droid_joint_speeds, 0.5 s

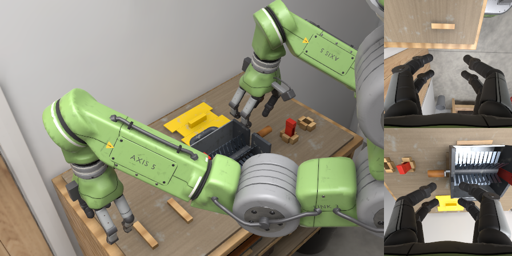R joints -32 -16 70 63 123 138 68, 463 24 170, 17 2 -99, -1 100 2, 42, tips 19 -29 146, 18 29 146, -18 28 146, -18 -28 146. L joints 36 -9 69 56 66 -155 30, 431 447 170, 1 0 -100, -100 0 -1, 58, tips 18 37 147, 18 -37 146, -18 -37 147, -18 37 147. Torso joints 797. Base. Camera -48 595 812, 59 -45 -67, -64 -77 -5

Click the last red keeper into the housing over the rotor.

[0.46, -0.39, -0.06, 0.36, 0.19, -0.20, -0.31, 0.66, 0.000, 0.000, 0.000, 0.000, 0.000, 0.000, 0.000, 0.000, 0.000, 0.000, 0.000, 0.000, 0.00, 0.00, 0.00, 0.00, 0.00, 0.00, 0.00, 0.55, 0.000, 0.000, 0.000, 0.000, 0.000, 0.000, 0.000, 0.000, 0.000, 0.000, 0.000, 0.000, 0.000, 0.000, 0.000, 0.000]
